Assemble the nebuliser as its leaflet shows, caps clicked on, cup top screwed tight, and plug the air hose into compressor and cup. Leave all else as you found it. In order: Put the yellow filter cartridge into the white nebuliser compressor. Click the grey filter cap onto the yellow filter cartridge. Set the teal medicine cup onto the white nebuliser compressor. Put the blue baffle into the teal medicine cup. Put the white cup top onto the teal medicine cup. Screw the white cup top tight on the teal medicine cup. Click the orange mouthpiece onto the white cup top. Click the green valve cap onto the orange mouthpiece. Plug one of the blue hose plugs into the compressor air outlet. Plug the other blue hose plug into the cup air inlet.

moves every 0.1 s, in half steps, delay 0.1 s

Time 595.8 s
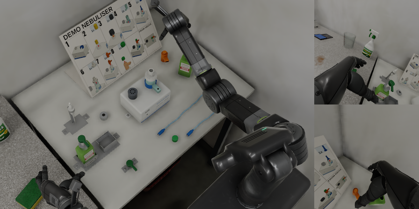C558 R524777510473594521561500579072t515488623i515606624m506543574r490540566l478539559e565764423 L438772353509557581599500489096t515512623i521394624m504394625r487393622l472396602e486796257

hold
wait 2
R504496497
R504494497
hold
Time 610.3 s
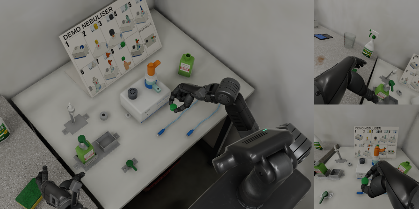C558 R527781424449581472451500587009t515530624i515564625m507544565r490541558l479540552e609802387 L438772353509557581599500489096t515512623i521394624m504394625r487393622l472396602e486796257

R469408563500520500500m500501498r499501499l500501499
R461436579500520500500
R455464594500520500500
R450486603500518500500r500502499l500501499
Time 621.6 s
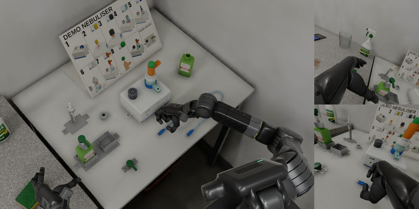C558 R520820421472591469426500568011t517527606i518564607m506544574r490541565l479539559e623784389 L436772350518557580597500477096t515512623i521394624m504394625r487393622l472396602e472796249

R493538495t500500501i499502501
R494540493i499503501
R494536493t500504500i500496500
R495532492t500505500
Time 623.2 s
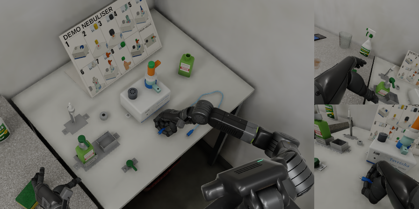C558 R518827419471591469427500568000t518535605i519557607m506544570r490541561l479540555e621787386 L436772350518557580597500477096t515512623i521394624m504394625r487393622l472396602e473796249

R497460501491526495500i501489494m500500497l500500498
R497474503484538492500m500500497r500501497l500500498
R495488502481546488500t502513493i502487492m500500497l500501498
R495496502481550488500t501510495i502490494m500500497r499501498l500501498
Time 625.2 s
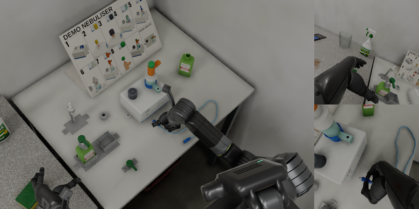C558 R511821423430570489554563556001t518535606i519556607m506545562r490543556l478542551e592800372 L436772350518557580597500477096t515512623i521394624m504394625r487393622l472396602e473796249

R478506524497504501500e488486525
R488504515
R499500504
hold
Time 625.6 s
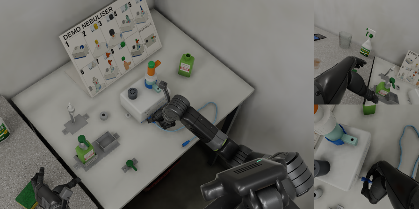C558 R507822427429569490555565553001t519535606i519556607m506545562r490543556l478542551e589797376 L436772350518557580597500477096t515512623i521394624m504394625r487393622l472396602e473796249

hold
hold
hold
hold
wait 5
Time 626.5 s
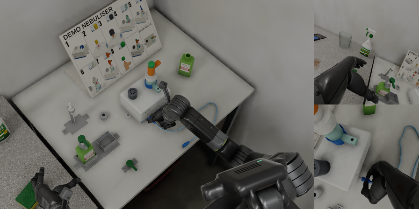C558 R507822427429569490555565553001t519535606i519556607m506545562r490543556l478542551e589797376 L436772350518557580597500477096t515512623i521394624m504394625r487393622l472396602e473796249

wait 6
Rt501510495
hold
hold
hold
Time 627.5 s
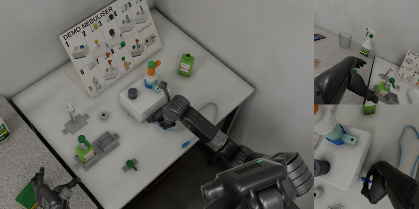C558 R507822427429569490555565553001t518535606i519556607m506545562r490543556l478542551e589797376 L436772350518557580597500477096t515512623i521394624m504394625r487393622l472396602e473796249

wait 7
R500498504
R500498511
R498498512
R497500507
R496500505
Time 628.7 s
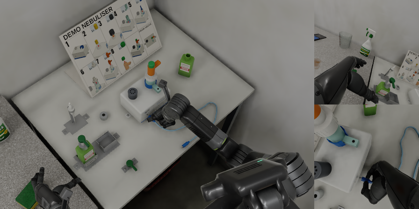C558 R507822428429569490555565553001t518535606i519556607m506545562r490543556l478542551e588797377 L436772350518557580597500477096t515512623i521394624m504394625r487393622l472396602e473796249

R496498505
R496498505
Rt502513493i503487492
Rt502515492i503485490
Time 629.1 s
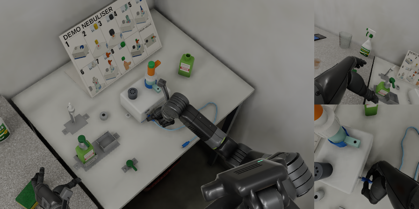C558 R506822429429569490555565553001t518535606i519556607m506545562r490543556l478542551e588797377 L436772350518557580597500477096t515512623i521394624m504394625r487393622l472396602e473796249

Rt502518490i504483488
Rt503520488i505481486
R497498503500502500500t503523485i505478483
R497496503499504497500
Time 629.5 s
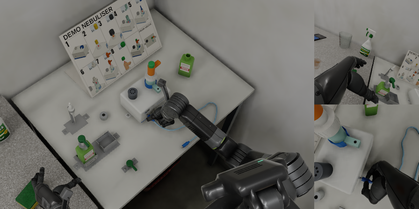C558 R506822429429569490555565553001t518535606i519556607m506545562r490543556l478542551e587797377 L436772350518557580597500477096t515512623i521394624m504394625r487393622l472396602e473796249

R494496504497504497500
R493496506497504497500e492490516
R493496508499504497500e497490518
hold
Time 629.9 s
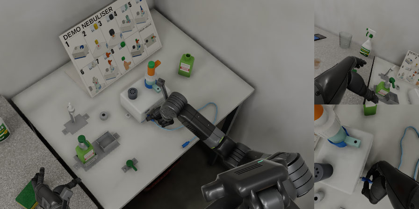C558 R505822429430571490558564550000t517536605i519557607m506545562r490543556l478542551e586796378 L436772350518557580597500477096t515512623i521394624m504394625r487393622l472396602e473796249

hold
hold
R495496509498502499500
R491496512496504499500
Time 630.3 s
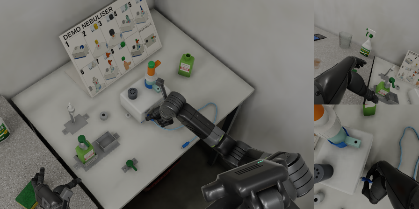C558 R505822429430571491559564550000t517536605i519557608m506545562r490543556l478542551e586795379 L436772350518557580597500477096t515512623i521394624m504394625r487393622l472396602e472796249

R490496515497506497500
R487496516497506497500e486484518
R485496518497506497500e491480524
R484496519e491482524
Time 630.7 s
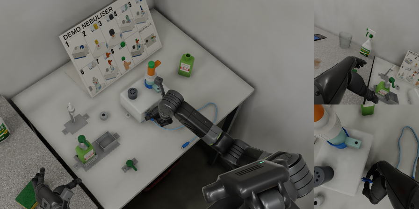C558 R504822431432573492562564546000t516536605i519557608m506545562r490543556l478542551e584794381 L436772349518557580597500477096t515512623i521394624m504394625r487393622l472396602e472796249

R488496515498502499500e492488514
hold
hold
hold
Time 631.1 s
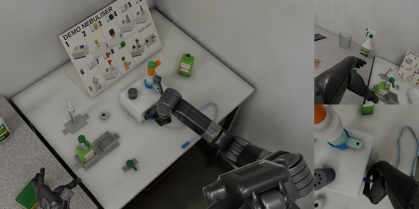C558 R504822431432573492564564544000t514536605i519557607m506545562r490543556l478542551e584792384 L436772349518557580597500477096t515512623i521394624m504394625r487393622l472396602e473796249

hold
R499496502t503512494i502488493
R507496492t501500500i500499500
R509496493t499499500i498500500
Rt499498500i496501499
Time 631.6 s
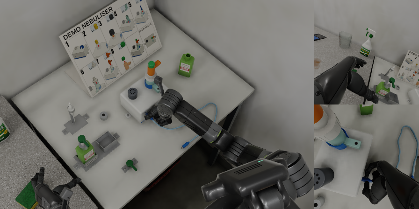C558 R505822430432573492563564544001t516535606i521558609m506545562r490543556l478542551e585793383 L436772350518557580597500478096t515512623i521394624m504394625r487393622l472396602e473796249

R504498495t499498500i499501499
R507496494t499497499i499502499
R521480489t500492500i498508499m500499504r500499504l500499503
R536466484t502497500i499505499m500499506l500498504
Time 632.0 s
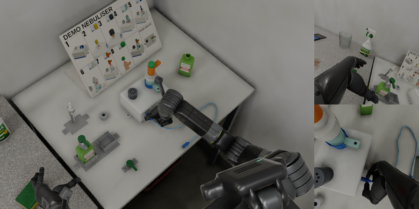C558 R505821430432573492563564544006t514532605i518561608m506545562r490543556l478542551e585793383 L436772350518557580597500477096t515512623i521394624m504394625r487393622l472396602e473796249

R548460480503496499500t502496501i499506500r500499503l500499502
R551464479505488498500m500500506r500499505l501498503
R547476478511472494500m500500505r500499505l501499503
R540486479517456489500t501499500m500499505r500499505l501499503
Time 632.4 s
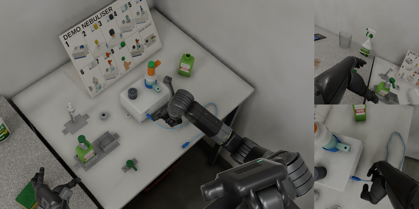C558 R515814426433574490562562549014t516527606i517567608m506544570r490541562l478539555e592794382 L436772350518557580597500477096t515512623i521394624m504394625r487393622l472396602e473796249

R538496480520446486500r500500502l501499502e563486520
R536500480520446486500r500500502l500500502e566482519
R537502478521446489500m500500501
R537500478522446493500
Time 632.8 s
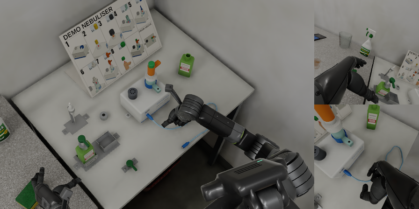C558 R523814421446582480544548576014t517526606i517568608m506543574r490540565l479539558e605792385 L436772350518557580597500477096t515512623i521394624m504394625r487393622l472396602e473796249

R538500478523444496500l500500501
R537502476524446499500
R537502476526446499500
R537502476525446501500
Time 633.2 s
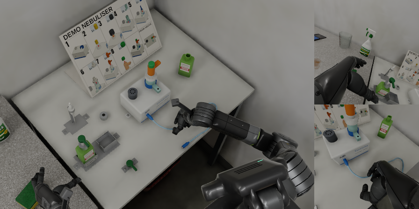C558 R530814416457587475512533594014t517526606i517568608m506543574r490540566l478539559e620788386 L436772350518557580597500477096t515512623i521394624m504394625r487393622l472396602e473796249

R539502477525446503500
R539502477523446507500e590444494
R537502476522446509500e590434494
R537504478522446511500e585426496
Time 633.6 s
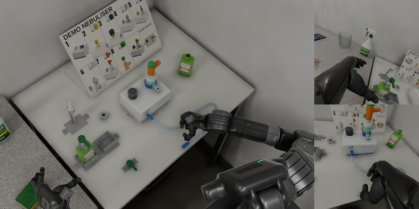C558 R538815412464590476475516596014t517526606i517568608m506543574r490540566l478539559e637780384 L436772350518557580597500477096t515512623i521394624m504394625r487393622l472396602e473796249

R531506480519448512500
R524510483517454511500
R515520484512470509500
R508528486505486504500
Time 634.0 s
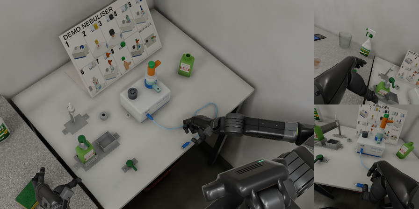C558 R545817408466591476443501582014t517526606i517568608m506543574r490540566l478539559e651766384 L436772350518557580597500477096t515512623i521394624m504394625r487393622l472396602e472796249

R502522490
hold
R498500499500500500500
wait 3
R499500502
R497500501
R497500501
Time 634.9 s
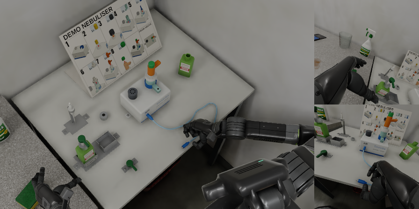C558 R545820406466591475441499580014t517526606i517568608m506543574r490540566l478539559e653765383 L436772350518557580597500477096t515512623i521394624m504394625r487393622l472396602e472796249

R497500501
hold
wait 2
R493514502500492500500t500501500i500498500
R486532503500486500500t501505499i501495498m500500498r500500498l501500499
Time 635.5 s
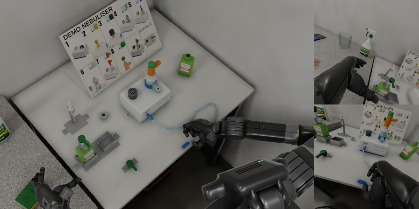C558 R545821406466591475441499580014t517526606i517568608m506543574r490540566l478539559e653765383 L436772350518557580597500477096t515512623i521394624m504394625r487393622l472396602e472796249

R484540502498486499500t500502499i500498499m500501500r500500499l501500500
R486538499498492499500t501507498i501494498m500500498r500500498l500501498
R489532496500496500500t500502501i500497501m500500501r500500501l500500501
R492528493i500497501
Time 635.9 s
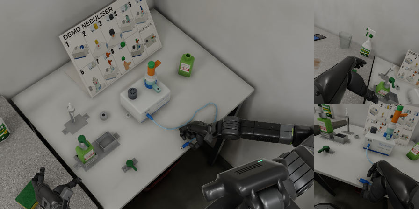C558 R542828406468590472434500575009t518530605i518564606m506544573r490540565l479539559e649768384 L436772350518557580597500477096t515512623i521394624m504394625r487393622l472396602e472796249

R495516496t500501502i500497502
Rt500502501i501496501
Rt500503500i501495500
Rt499504500i500495500
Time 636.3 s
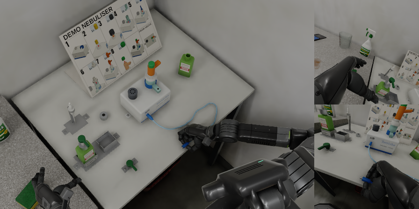C558 R541831405468591472434499575004t518533606i518560608m507543574r490540566l479539560e648771383 L436772350518557580597500477096t515512623i521394624m504394625r487393622l472396602e472796249

Rt500505497i501494497r500500499l500500499
Rt501514492i502486491m500500497r500500497l500500498
Rt503522485i505479484l501500497
R500498500t503523485i504479484m500500497r500500497
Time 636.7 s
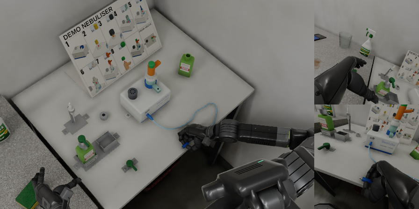C558 R541831405468591472434500575000t518535606i520557608m507543573r490540565l479539559e648771383 L436772350518557580597500477096t515512623i521394624m504394625r487393622l472396602e472796249

R500476500t503524485i502478484m500500497r500500497l501501497
R499452504t503522486i504479485m500500497r500500497
R493436512507494494500t502517490i504482489m500500497r500500497l500500498
R485436522513488488500t502513493i503486492m500500497r500500497l500500498
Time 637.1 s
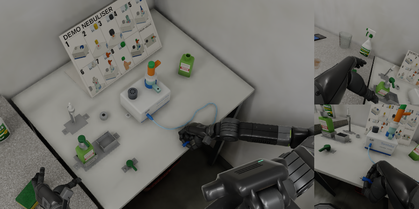C558 R541827406468591472434500575000t518536605i519557608m507544569r490540561l479540555e649769384 L436772350518557580597500477096t515512623i521394624m504394625r487393622l472396602e472796249

R476442536525480480500t502514492i503486491m500500497l500500498
R467454545532472472500t501512494i502488493m500500497r500501497l500501498
R462458554538468468500t501510495i502489494m500500497l500501498
R461460556540468468500m500501498
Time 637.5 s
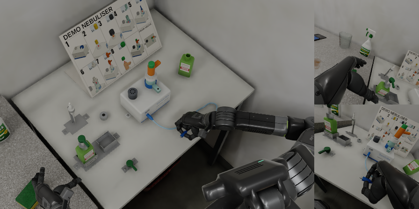C558 R538816412483597484425498566000t518536606i521557608m507544565r490540558l479540553e642767392 L436772350518557580597500478096t515512623i521394624m504394625r487393622l472396602e472796249

R464460555541468471500t502511494m500501498r499501499l500501499
R465462553542468474500m500501499
R466462553545468477500
R467464552548468482500r500502499
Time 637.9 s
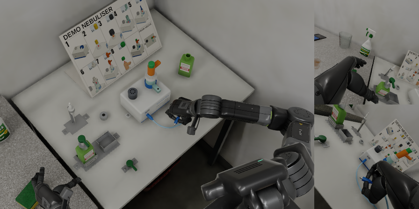C558 R531809424504599510412499547000t518535606i518557608m507545563r490542556l478541551e629768400 L436772350518557580597500478096t515512623i521394624m504394625r487393622l472396602e472796249

R467464552547468484500t502512493i503488492
R467464552547468484500
R469466552548470486500t501511494i502489493
R472466551549470489500t501513493i503487492
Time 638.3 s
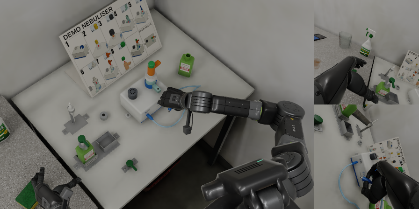C558 R525801436510590543403498525000t519535606i518557608m507545563r490543556l478541551e621766405 L436772350518557580597500478096t515512623i521394624m504394625r487393622l472396602e472796249

R473466552550468494500t501516491i503485490
R473466552550468498500t502518489i504483488
R475470553551468501500t502520488i504481487
R476474551551468502500t503522486i505479485
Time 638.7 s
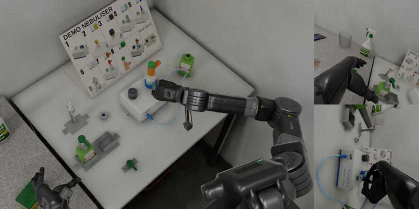C558 R518794448501569572400499503000t518536606i519557608m507545563r490543556l478541551e619764406 L436772350518557580597500477096t515512623i521394624m504394625r487393622l472396602e472796249

R480492546542472501500t503523485i505478483
R484512535532480500500
R489530522519488501500
R496540509t502520488i504481487l500501499
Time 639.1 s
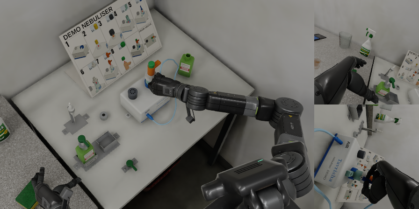C558 R513791458486545588401500484000t518536605i519556607m507545563r490543556l478541551e620765406 L436772350518557580597500477096t515512623i521394624m504394625r487393622l472396602e472796249

R499528502t502515491i503484490m500501498r500501499
Rt501511494i502488493l500501499
R501498498t501510495i502489494m500500499r500500499
Ri500489493m500500501
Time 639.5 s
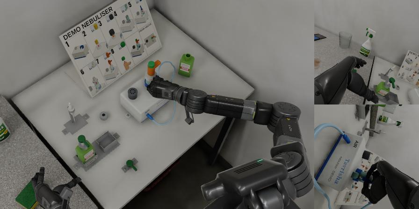C558 R512797459483542589402500482001t518536606i520557608m507546561r490544555l478542550e619768404 L436772350518557580597500477096t515512623i521394624m504394625r487393622l472396602e472796249

hold
hold
hold
hold
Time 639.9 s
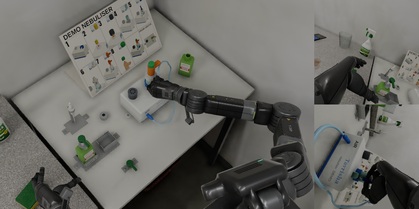C558 R513797459483542589402500482001t518535606i519556608m507546562r490544555l478543550e620768404 L436772350518557580597500477096t515512623i521394624m504394625r487393622l472396602e472796249

R503498499
hold
Rt502511495r500500501l501499501
hold
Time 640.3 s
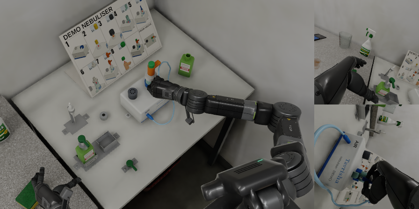C558 R513797459483542589402500482001t518535606i519556608m507546562r490544555l478543550e620768404 L436772350518557580597500477096t515512623i521394624m504394625r487393622l472396602e472796249

hold
hold
hold
hold
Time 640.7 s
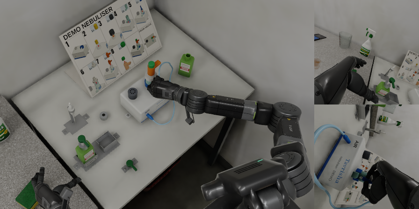C558 R513797459483542589402500482001t518535606i519556608m507546562r490543556l478542551e620768404 L436772350518557580597500477096t515512623i521394624m504394625r487393622l472396602e472796249

hold
hold
hold
hold
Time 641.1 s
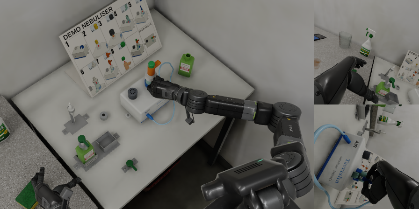C558 R513797459483542589402500482001t518535606i519556608m507546562r490543556l478542551e620768404 L436772350518557580597500477096t515512623i521394624m504394625r487393622l472396602e472796249

hold
hold
hold
hold
hold
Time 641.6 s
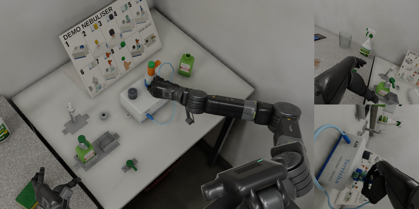C558 R513797459483542589402500482001t518535606i519556608m507546562r490543556l478542551e620768404 L436772350518557580597500477096t515512623i521394624m504394625r487393622l472396602e472796249

hold
hold
hold
hold
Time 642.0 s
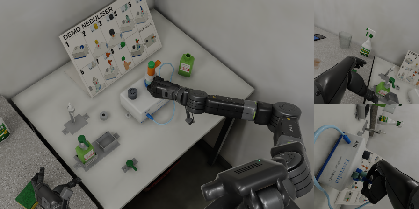C558 R513797459483542589402500482001t518535606i519556608m507546562r490543556l478542551e620768404 L436772350518557580597500477096t515512623i521394624m504394625r487393622l472396602e472796249

R497504501
R497508501
R497510501
R500508500
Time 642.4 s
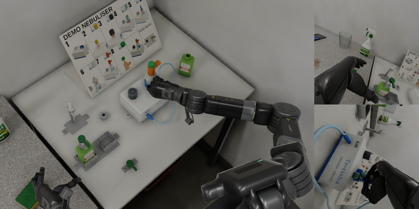C558 R512798459483542589402500482001t518535606i519556608m507546562r490543556l478542551e619768404 L436772350518557580597500477096t515512623i521394624m504394625r487393622l472396602e472796249

R500508500
R501506498
R501504498
Rt502512494i503488493
